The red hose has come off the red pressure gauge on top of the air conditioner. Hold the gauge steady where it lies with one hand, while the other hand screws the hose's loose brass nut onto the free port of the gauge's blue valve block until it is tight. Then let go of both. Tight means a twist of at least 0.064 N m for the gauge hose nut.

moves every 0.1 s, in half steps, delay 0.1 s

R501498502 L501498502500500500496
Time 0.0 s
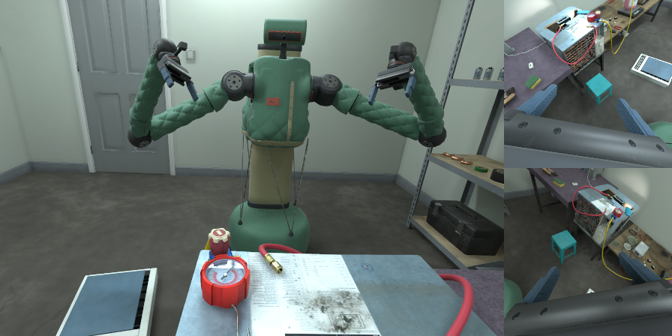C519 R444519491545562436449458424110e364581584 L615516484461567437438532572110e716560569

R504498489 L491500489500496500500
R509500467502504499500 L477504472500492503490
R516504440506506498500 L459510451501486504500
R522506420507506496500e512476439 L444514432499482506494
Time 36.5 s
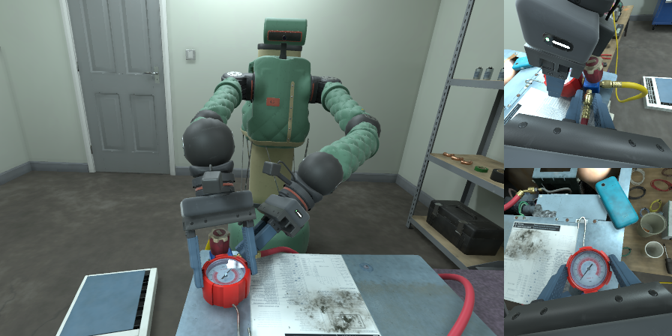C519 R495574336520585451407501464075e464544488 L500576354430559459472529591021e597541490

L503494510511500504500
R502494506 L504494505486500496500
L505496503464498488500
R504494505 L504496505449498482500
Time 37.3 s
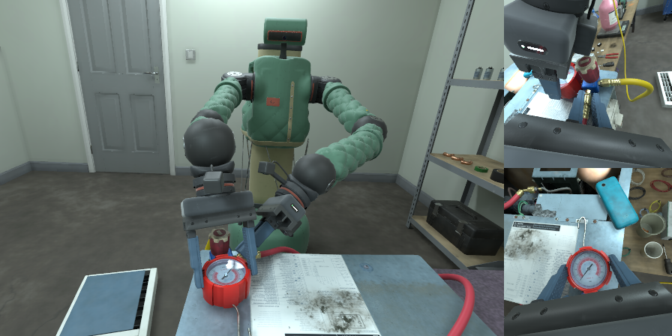C519 R496574335519585451407500464075e465543488 L500576354435552445475553581015e607543490

L501492504535500510500
L503490503550500516500
L505490503550500516500
L504494507539500512500
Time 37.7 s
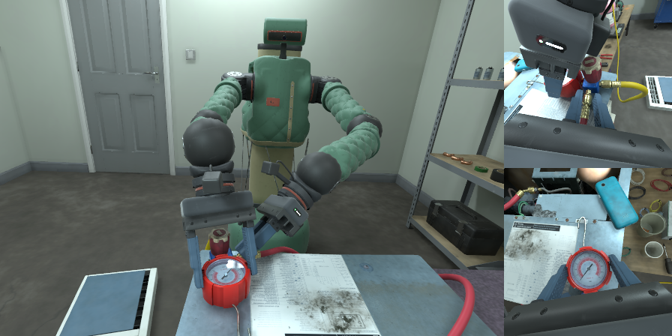C519 R495574336520585451407501464075e464543488 L500576354431558457472533590021e599541490

L505496509519500505479
R502494506 L504494507495500497500
L504494505471500490500
L505496503453500484500
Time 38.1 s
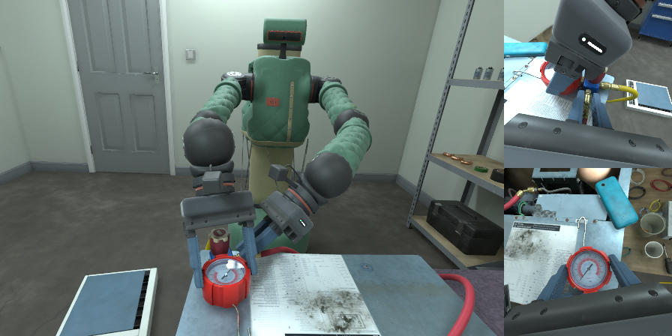C519 R495574336520585451407501464075e464543488 L500576354428561467471517594015e591538490

R504494505 L504496505448500484500
R502496506 L502496506453500487500
L501496504471500490510
R499494506 L501494504502500499506
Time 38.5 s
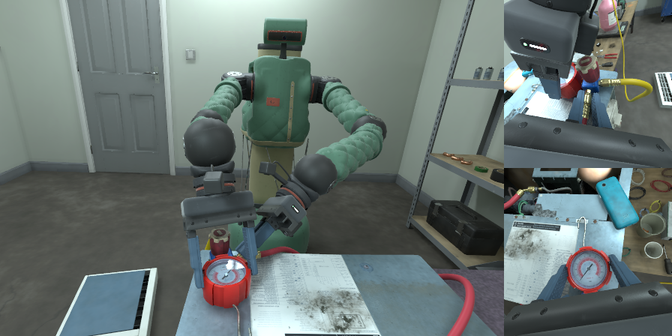C519 R496574336519585451407500463075e464543488 L500576354434553446474551582015e607543490

L500492503529500507500
L501490502545500514500
L503490503551500518500
L505494506543500514500
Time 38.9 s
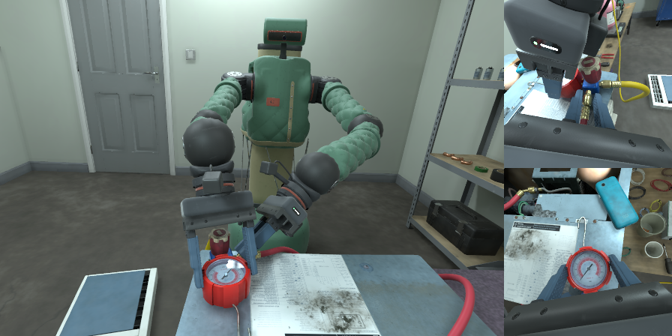C519 R495574336520585451407501464075e464543488 L500576354432558456472536589021e600541490

L503494510528500508479
L505494509502500499500
R502494506 L505494506478500492500
L507496505459498487500
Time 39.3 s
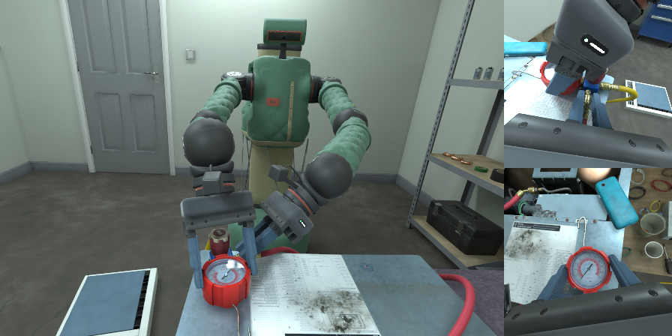C519 R495574336520585451407501464075e464544488 L500576354428561468471516594015e590538490

R502494506 L504496505446498482500
L504496505449500482500
L502496506460502486500
L501496504478502492500
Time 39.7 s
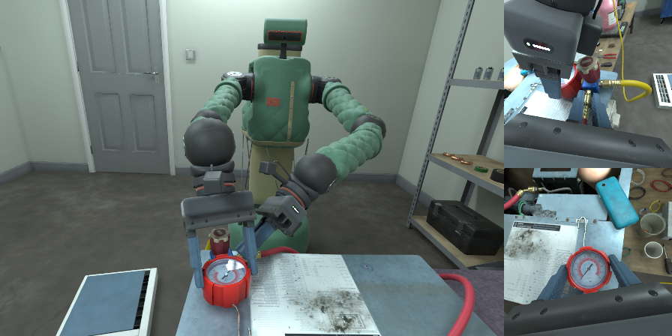C519 R496574336519585451407500464075e464543488 L500576354433555449473545585015e606542490

R499494506
hold
hold
L503494503514500504510
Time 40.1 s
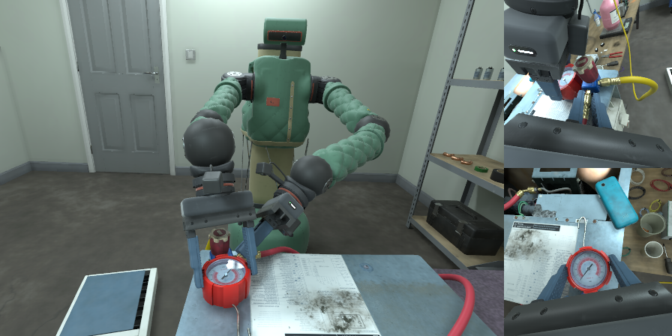C519 R495574336520585451407501464075e464543488 L500576354435551443476557578015e609542490

R502494506 L503492503530500509507
L503492503543500514500
L503490503550500516500
L504494505545500514500
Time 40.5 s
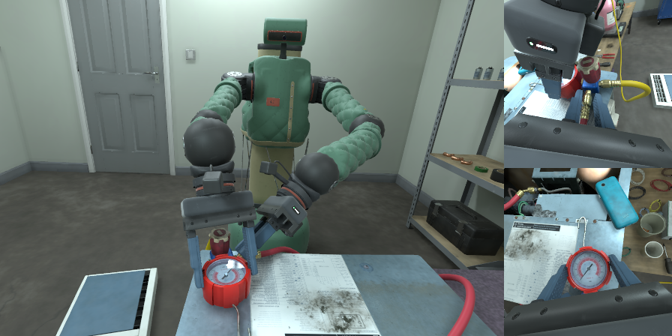C519 R496574336520585451407501464075e464543488 L500576354432557454473539588022e602541490

L503494510532500510479
L505494509510498502500
L505494506488498495500
L507494505467500488500
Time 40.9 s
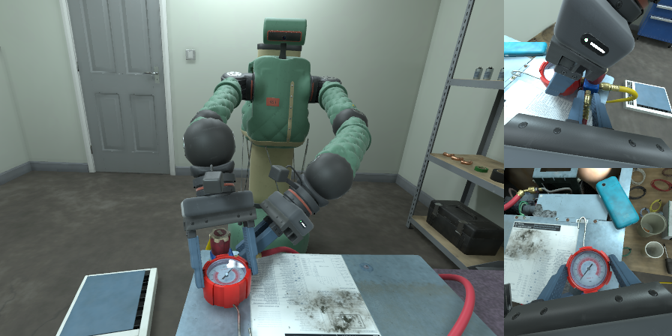C519 R496574336520585451407501464075e464543488 L500576354427561468471514595015e589537490

R501494504 L504496505450500484500
L504496505448498484500
L502496506457500486500
L502494506478500492510
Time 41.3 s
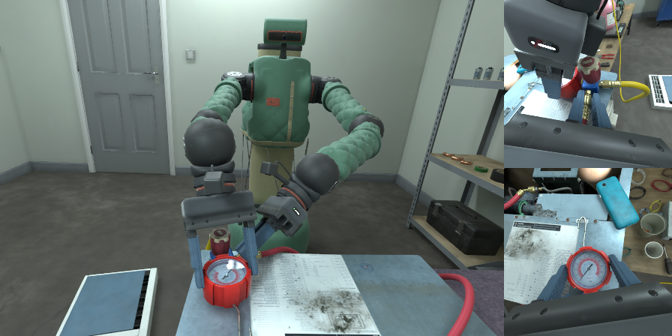C519 R496574336520585451407500463075e464543488 L500576354433555449473546585015e605542490

R499494506 L501492504507500502506
L503492503533500509500
L503492503548500515500
R499496506 L504492505550500516500
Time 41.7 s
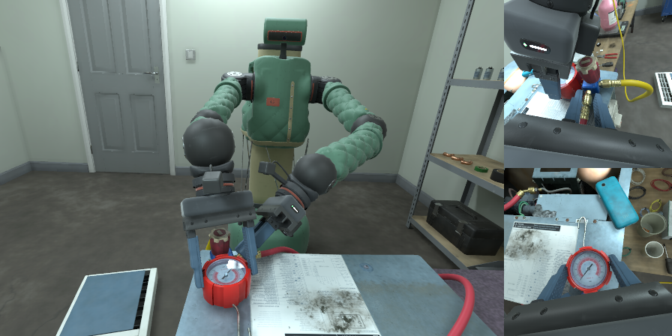C519 R496574336520585451407501464075e464543488 L500576354433556451473543586021e604541490

L504494507539500512500
L505494509524500507479
R502494506 L504494507500500500500
L504494505476500493500
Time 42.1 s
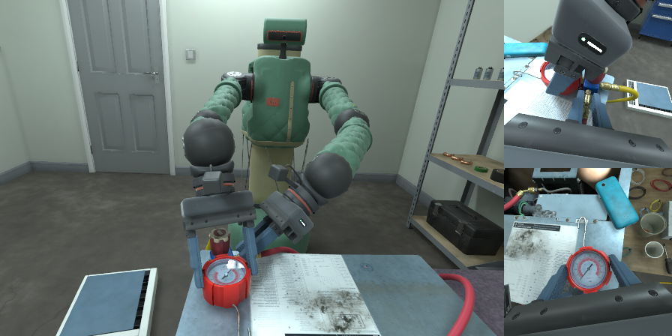C519 R496574336520585451407501464075e464543488 L500576354427561469471514595015e589537489

L505494503457500486500
L504496505446498482500
L502496506450498484500
L502496506464500488510
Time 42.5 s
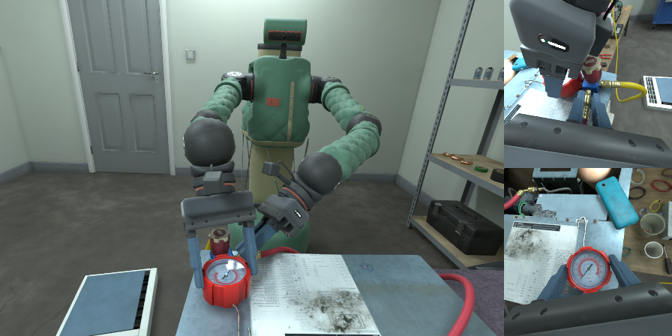C519 R496574336520585451407500464075e464543488 L500576354433556452473541587015e603541490

R499494506 L501494504493502498507
L503492503521502506500
L501494504541500513500
L503490503551500515500
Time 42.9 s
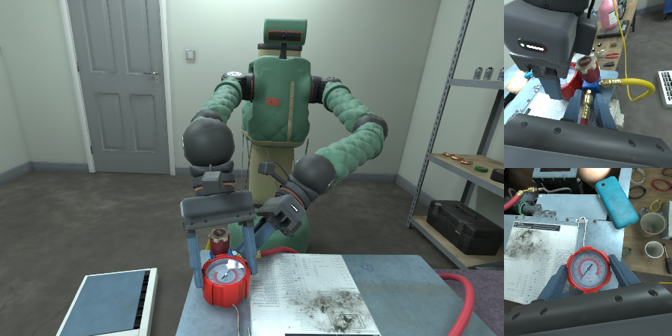C519 R495574336520585451407501464075e464543488 L500576354433554449474547584022e605541490

L504492505545500514500
L503494510532500510479
L505494509
L505492506489500496500
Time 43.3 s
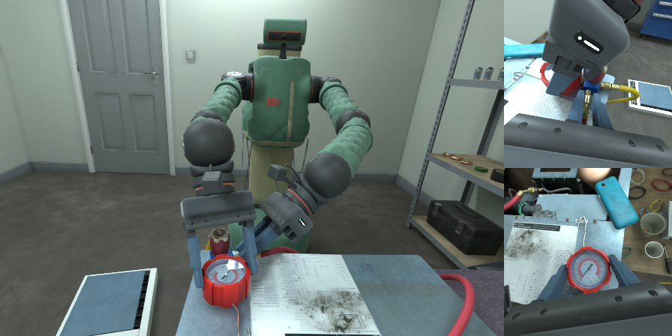C519 R496574336520585451407501464075e464543488 L500576354428561468471515595015e589537489

R502494506 L504494505468498490500
L505494503452498485500
R502494506 L504494505446500482500
L502496506455500486500
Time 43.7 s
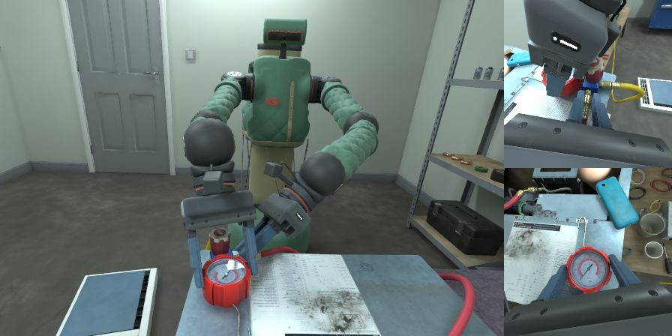C519 R496574336520585451407501464075e464543488 L500576354431558456472535589015e601540490

L501494504474500490510
R499494506 L501492504506500501506
L501492502530500509500
L501492502547500516500
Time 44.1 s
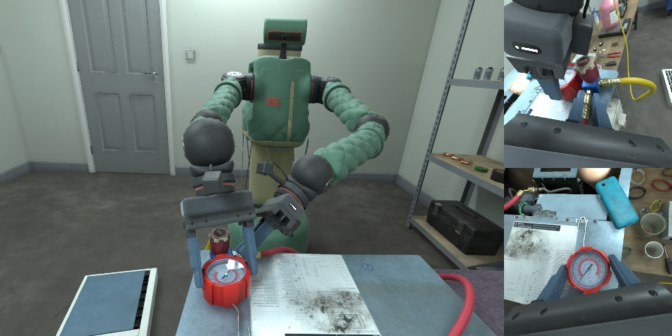C519 R495574336520585451407501464075e464543488 L500576354435553446475551582016e607541490

L504492505550500516500
R501494504 L504492507540500514500
L503492510525500508475
L505494509503500500500
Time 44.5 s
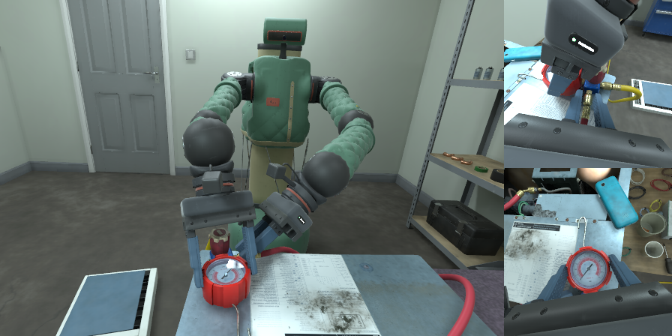C519 R495574336520585451407501464075e464543488 L500576354428561466471518594021e591537489

R502494506 L505494506482500494500
L507494505464500488500
R502494506 L504496505449498482500
L504496505448500484500
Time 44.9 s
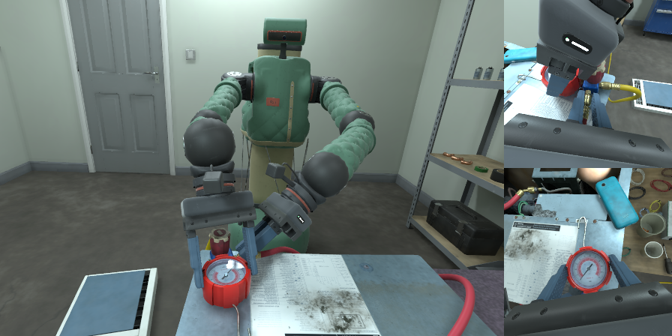C519 R496574336520585451407501464075e464543488 L500576354430559461472527592015e597539489

L502496506457502486500
L501496504474500490500
R499494506
hold
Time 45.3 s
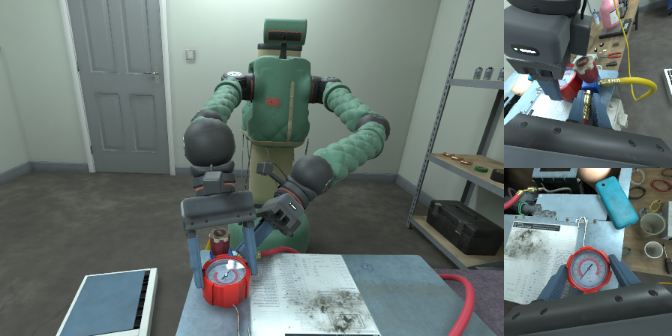C519 R495574336519585451407501464075e464543488 L500576354435551444475555579015e609541490

hold
L503494503514500504510
R502494506 L503492503529500510507
L503492503541500513500
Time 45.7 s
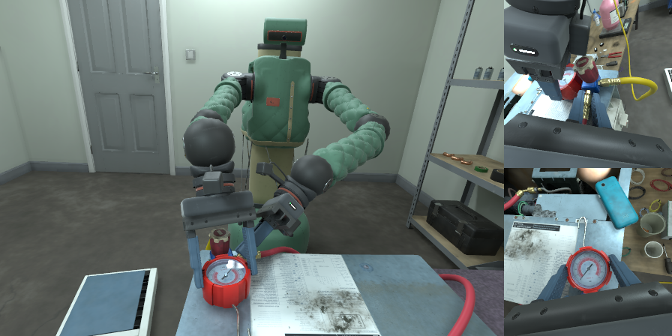C519 R495574335520585451407501464075e464543488 L500576354435553445475553581020e607541490

R502494506 L503492503551500515500
L502492506545500514500
L503494510533500512479
L505492509512500505500
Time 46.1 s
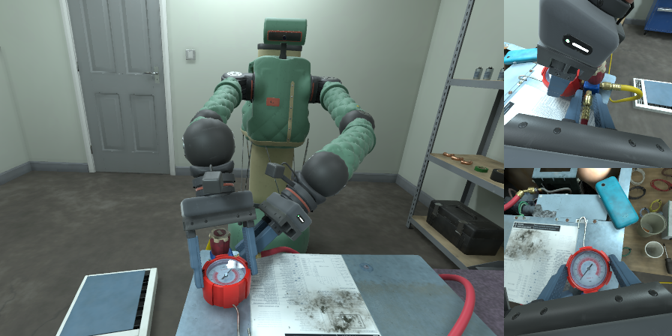C519 R496574336520585451407501464075e464543488 L500576353429560463472524593022e592538489

L504492507489498496500
L505494506471498490500
R502494506 L504494505455498486500
L504496505448500484500
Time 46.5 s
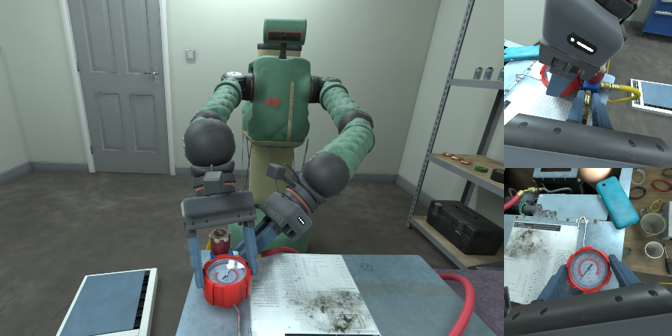C519 R496574336520585451407501464075e464543488 L500576354429560463472524593015e595539489

L502496506453500484500
R499494506 L501494504473500489510
L501494504502500499506
L503492503528500508500
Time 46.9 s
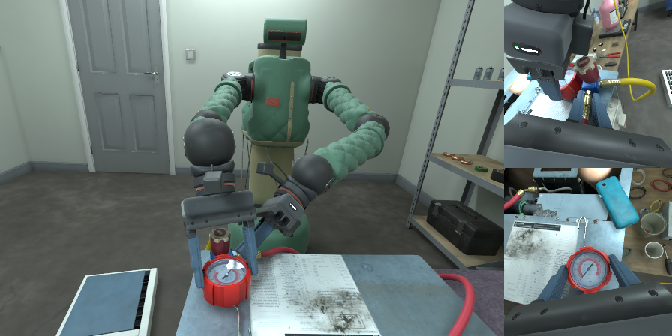C519 R496574336520585451407501464075e464543488 L500577354435552445475554580015e608540490

R499494506 L503492503545500514500
L503492503551500518500
L502494506540500514500
L505492509528500508500
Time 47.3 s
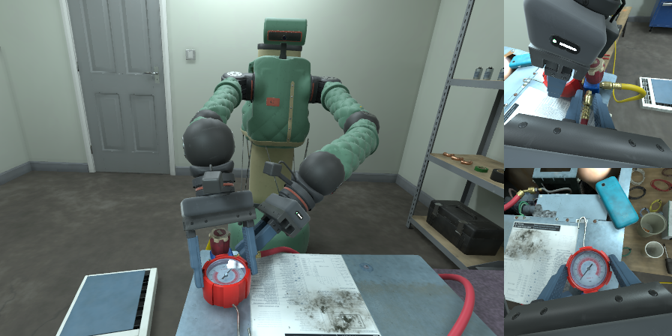C519 R496574336520585451407501464075e464543488 L500576354431559458472531591021e596539489

R502494506 L505492509511500504479
L503494510493500498500
L506496508481498492500
L507494505464498488500
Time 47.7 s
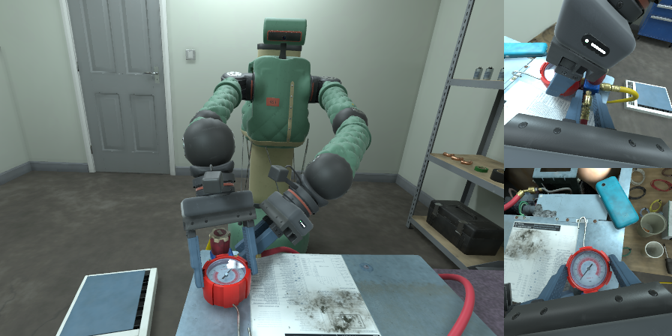C519 R496574336520585451407501464075e464543488 L500576354428561468471516594015e590537489

L504494505448500484500
L504496505449500482500
L504494505460500486510
L501494504486500496507
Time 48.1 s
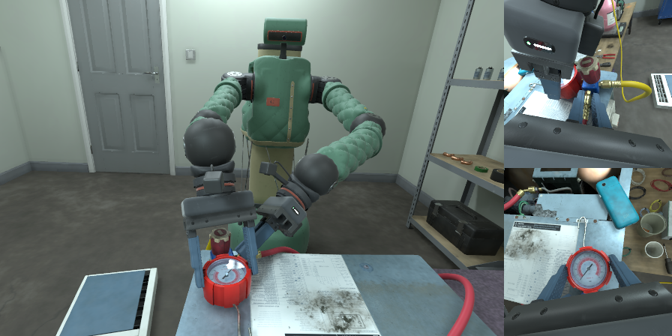C519 R496574336520585451407501464075e464543488 L499577354433555451473544586015e605540490

R498496504 L503492503517500504500
L503492503539500512500
L503490503552500516500
L504494505545500514500
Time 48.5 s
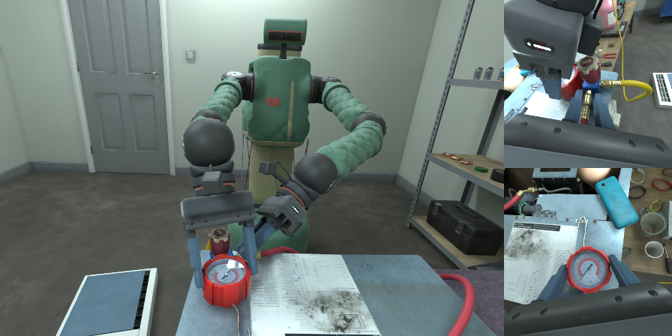C519 R496574336520585451407501464075e464543488 L500576354432556452473541587022e603540489

L504492507532500510500
R502494506 L505494509521500506479
L504492507504500502500
L504494507486498496500
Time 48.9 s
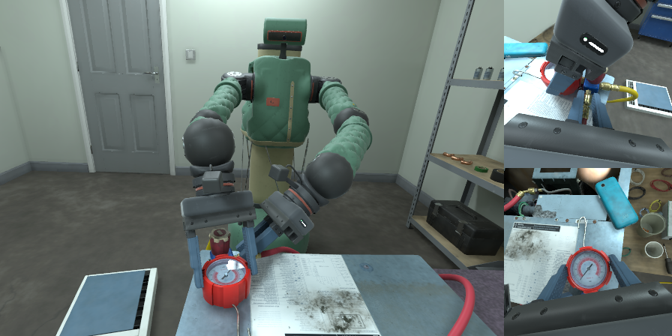C519 R496574335520585451407501464075e464543488 L500576354427561469471513595015e588536489

L505494506475498492500
L504496505460500486500
L501496504449500482500
L501496504452500485500
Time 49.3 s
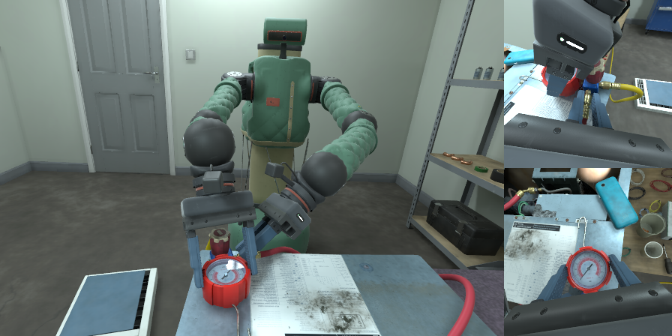C519 R495574336520585451407501464075e464543488 L500576354431559458472531591015e599539489

L501496504464500488510
R499494506 L501494504492500496506
L501492502521500506500
L501494502541502513500
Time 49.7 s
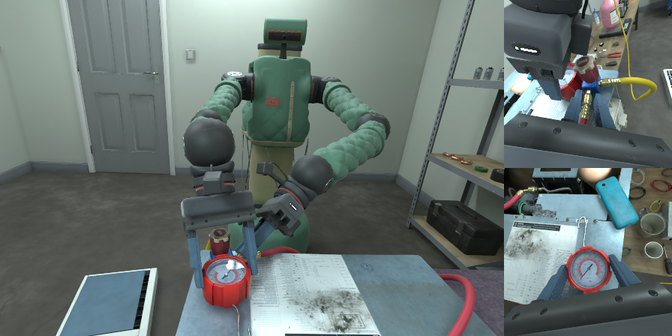C519 R496574336520585451407500464075e464543488 L500577354435552444475555580023e607540490

L503492503551502515500
L504492507543500514500
L503492510529500510500
L506494511519500505479
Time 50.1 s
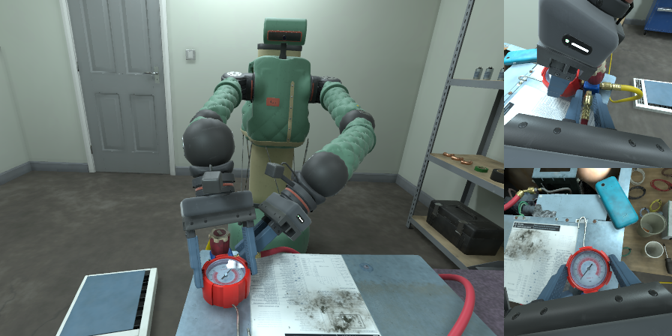C519 R495574336520585451407501464075e464543488 L500576354429560465472521593021e593538489

R502494506 L502492509503498500500
L504494507486498496500
L505494506475498492500
R502494506 L504496505460500486500
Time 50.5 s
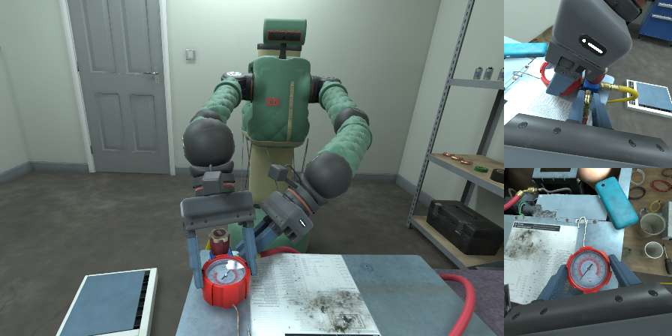C519 R495574335520585451407501464075e464543488 L500576354428561467471517594015e591537489

R502494506 L503496503448500484500
L503496503452500485500
L501496504463500486500
L501496504480502491500
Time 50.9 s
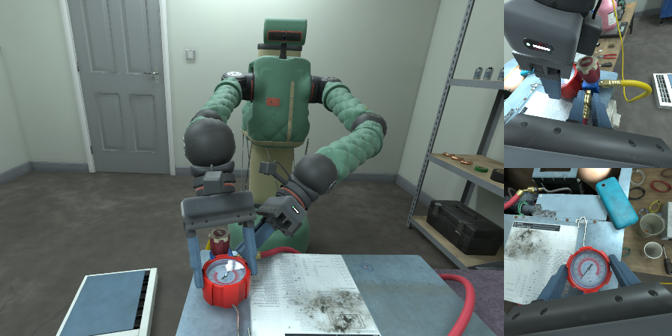C519 R495574335519585451407500464075e464543488 L500576354434553447474549583015e606540490

R501496507 L501496504492502496500
hold
hold
hold
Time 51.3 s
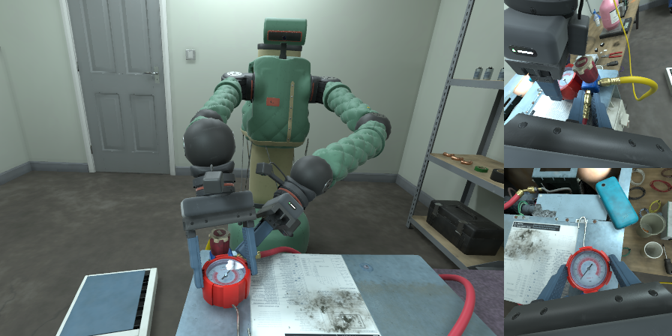C519 R495574335519585451407500464075e464543488 L500576354435551443476557578015e609540490

L503494503514500504510
R502494506 L501492504530500509507
L501492502541500513500
L503492503550500516500
